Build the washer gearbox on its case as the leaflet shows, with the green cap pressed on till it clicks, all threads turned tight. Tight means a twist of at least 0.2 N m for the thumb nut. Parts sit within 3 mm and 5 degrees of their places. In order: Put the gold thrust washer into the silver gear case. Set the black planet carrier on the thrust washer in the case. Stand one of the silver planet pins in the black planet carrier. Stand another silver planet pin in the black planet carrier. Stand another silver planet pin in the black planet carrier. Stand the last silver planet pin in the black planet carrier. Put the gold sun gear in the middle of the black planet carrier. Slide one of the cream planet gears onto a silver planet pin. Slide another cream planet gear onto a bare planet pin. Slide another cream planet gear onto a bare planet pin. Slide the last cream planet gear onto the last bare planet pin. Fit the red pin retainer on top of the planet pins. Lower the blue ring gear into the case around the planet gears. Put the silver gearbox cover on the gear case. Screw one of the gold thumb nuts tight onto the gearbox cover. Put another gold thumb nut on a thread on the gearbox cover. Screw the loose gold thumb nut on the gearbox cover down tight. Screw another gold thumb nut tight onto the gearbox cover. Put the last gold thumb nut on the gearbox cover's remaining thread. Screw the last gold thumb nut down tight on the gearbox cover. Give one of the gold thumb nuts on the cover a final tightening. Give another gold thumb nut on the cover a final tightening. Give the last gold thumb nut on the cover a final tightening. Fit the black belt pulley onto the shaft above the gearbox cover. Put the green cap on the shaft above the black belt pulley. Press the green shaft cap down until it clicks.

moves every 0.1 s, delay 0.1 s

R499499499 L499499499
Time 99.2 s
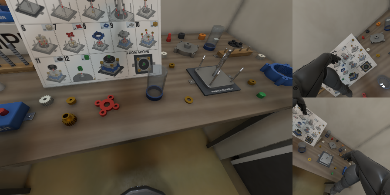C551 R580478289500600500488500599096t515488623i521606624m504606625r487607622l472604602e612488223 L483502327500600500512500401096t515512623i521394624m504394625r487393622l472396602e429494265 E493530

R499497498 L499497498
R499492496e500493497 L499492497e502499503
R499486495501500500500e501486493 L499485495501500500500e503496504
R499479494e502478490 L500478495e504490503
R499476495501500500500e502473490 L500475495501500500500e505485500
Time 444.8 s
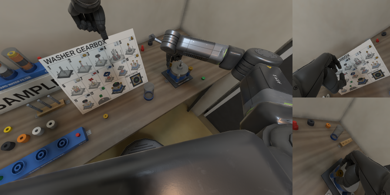C560 R535621382500600500555500583020t513522625i515569625m507544574r490540566l479539559e591569323 L462558344501600500561500421006t517468606i518438608m506456575r490460566l478461559e406511287 E488559

R511498473t501502500
R527499491
R529500510t499499500i499490499
R510499525i500492499
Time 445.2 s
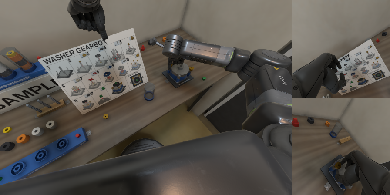C560 R539621375500600500555500583018t515525624i515572625m507544574r490540565l479539559e596569320 L462558343501600500561500421006t517468606i518438608m506456575r490460566l478461559e407510287 E488559

R490500526i500498500
R473499507
R471498487t506506500i500501500
R489498474t506508500i500501500e503500498
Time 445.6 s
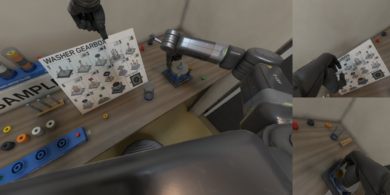C560 R535621382500600500555500583020t513521624i515568625m507544574r490540566l479539559e591569323 L462558344501600500561500421006t517468606i518438608m506456575r490460566l478461559e406511287 E488559

R511499473t502502500e519497490
R527499490t499500500
R530500509t499499500i499490499
R520498518i500492499
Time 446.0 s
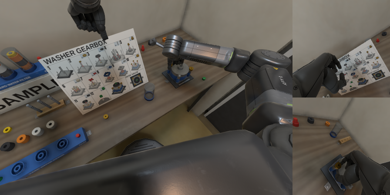C560 R538621375500600500555500583017t515525624i515572626m507544574r490540565l479539559e595569320 L462558343501600500561500421006t517468606i518438608m506456575r490460566l478461559e407511287 E488559

Ri500498500
R503500504i500501500r499500501
Rr499500501
hold
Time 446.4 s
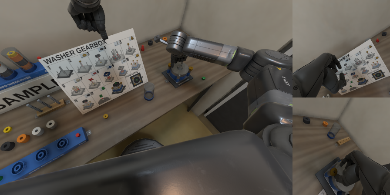C560 R542621380500600500556500583017t515524624i515569625m507544574r490540566l479539559e597568320 L462558344501600500561500421006t517468606i518438608m506456575r490460566l478461559e406511287 E488559

R495498502
R483499509
R473499509
R468498494t506501500
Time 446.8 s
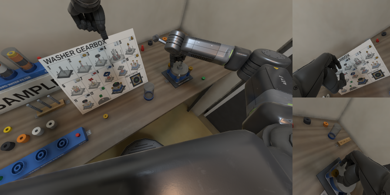C560 R539621382500600499556500583019t507522624i515569625m507544574r490540566l479539559e595568321 L462558344500600500561500421006t517468606i518438608m506456575r490460566l478461559e406511287 E488559

R477498479t511505500
R500499472t505504500e512499494
R520499481t500501500
R530500500i499493499
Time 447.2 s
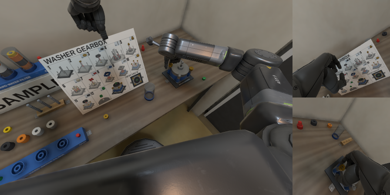C560 R533621377500600501555499583020t516524624i516576626m507544574r490540566l479539559e592570322 L462558344501600500561500421006t517468606i518438608m506456575r490460566l478461559e407511287 E488559

R521499518i500490499
R499498528i500496500
R479499518i500499500r501500500
R470499497i500501500
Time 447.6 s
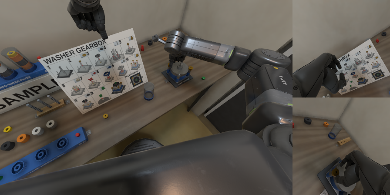C560 R539621382500600499556500583021t509520624i515568626m507544574r490540566l479539559e594568322 L462558344500600500561500421006t517468606i518438608m506456575r490460566l478461559e406511288 E488559

R478498479t508507500
R501499471t503504500e511499494
R521498480
R531500500t499500500i499493499
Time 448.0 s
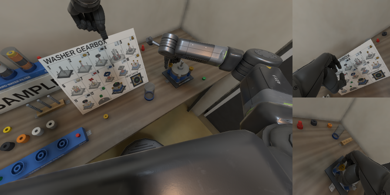C560 R535621376500600501555499583021t516525625i516578626m506544574r491540566l479539559e592570322 L462558343501600500561500421006t517468606i518438608m506456575r490460566l478461559e407511286 E488559

R520499518i499490499
R499498528i500497500
R481499519
R471499497i500501500
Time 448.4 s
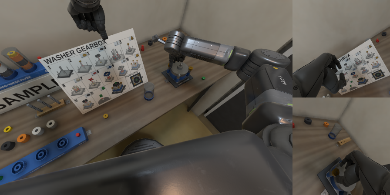C560 R540621381500600500556500583019t512522625i515568626m507544574r491540566l479539559e595568322 L462558344501600501561500421006t517468606i518438608m506456575r490460566l478461559e406511288 E488559

R478499479t508507500e492501504
R500499471
R520498480t501501500
R530499500
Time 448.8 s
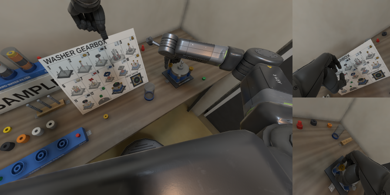C560 R535621376500600501555499583021t516525625i515578627m506544574r491540566l479539559e592569322 L462558343501600500561500421006t517468606i518438608m506456575r490460566l478461559e407511286 E488559

R520499519i500490499
R499498528i500497500
R480500518
R471499496i500501500
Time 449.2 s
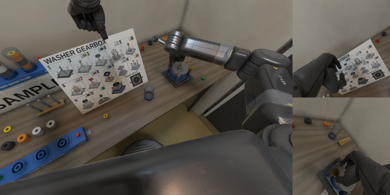C560 R539621382500600499556500583022t510519625i515568626m507544574r491540566l479539559e594568322 L462558344500600500561500421006t517468606i518438608m506456575r490460566l478461559e406511288 E488559

R478498479t507507499
R500499471e512499494
R520498481t500501500
R530499501i499492498
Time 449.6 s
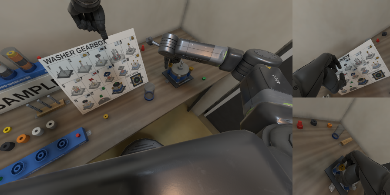C560 R535621376500600501555499583021t516525624i516578627m506544574r491540566l479539559e592570322 L462558343501600500561500421006t517468606i518438608m506456575r490460566l478461559e407511286 E488559

R520499519i500490498
R499499528i500497500
R480500518i500500501
R471499496
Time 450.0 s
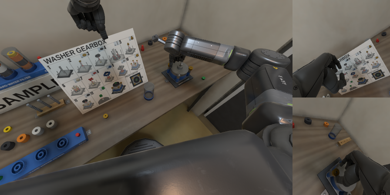C560 R539621382500600499556500583021t509520625i515568625m507544574r491540566l479539559e594568322 L462558344500600500561500421006t517468606i518438608m506456575r490460566l478461559e406511288 E488559

R478498479t508507500
R500499471e511499494
R520498481t501501500
R530499500
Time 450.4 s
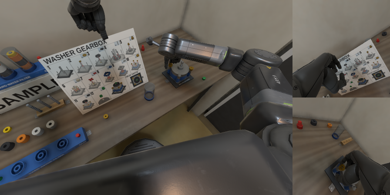C560 R535621376500600501555499583021t516525625i516578627m506544574r491540566l479539559e592570322 L462558343501600500561500421006t517468606i518438608m506456575r490460566l478461559e407511286 E488559

R520499518i499490498
R499498528i500497499
R481500519
R471499497i500501500
